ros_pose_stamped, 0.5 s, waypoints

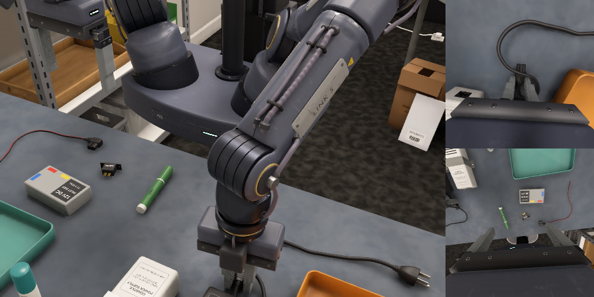R 445 -11 247, 0 0 -100, 0 -100 0, 110. L 501 308 13, 0 0 -100, -19 98 0, 19. Camera 882 498 584, -69 -40 -61, -50 86 1
right_pose: {position: {x: 0.4454, y: -0.0110, z: 0.2470}, orientation: {x: 1.000, y: 0.000, z: -0.001, w: 0.001}}
right_gripper: {position: 0.1100}
left_pose: {position: {x: 0.5012, y: 0.3075, z: 0.0129}, orientation: {x: -0.098, y: 0.995, z: -0.002, w: 0.001}}
left_gripper: {position: 0.0187}

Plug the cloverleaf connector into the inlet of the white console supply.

right_pose: {position: {x: 0.4454, y: -0.0109, z: 0.2470}, orientation: {x: 1.000, y: 0.000, z: 0.000, w: 0.000}}
left_pose: {position: {x: 0.5009, y: 0.3045, z: 0.0258}, orientation: {x: -0.132, y: 0.991, z: -0.003, w: 0.000}}
left_gripper: {position: 0.0003}
